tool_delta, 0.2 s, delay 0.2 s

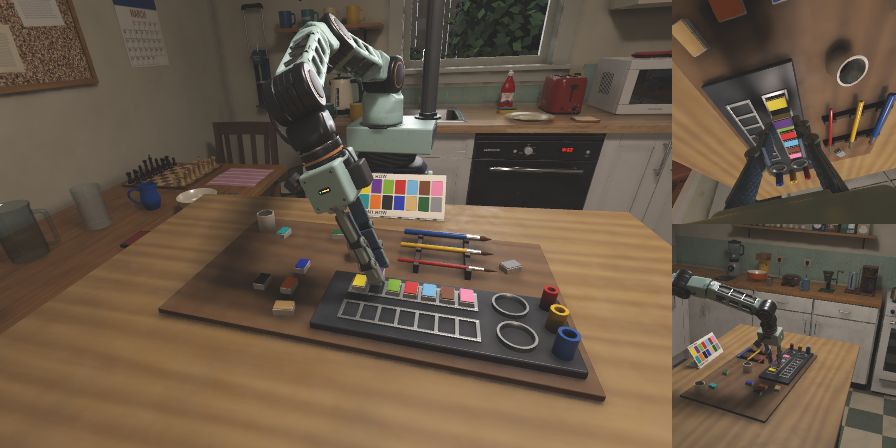R 50 308 464, 39 91 -12, 29 0 96, 31. Base. Camera 383, -2 45 89, 100 4 0

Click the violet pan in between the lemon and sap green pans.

R505498512500500500471 B500500500
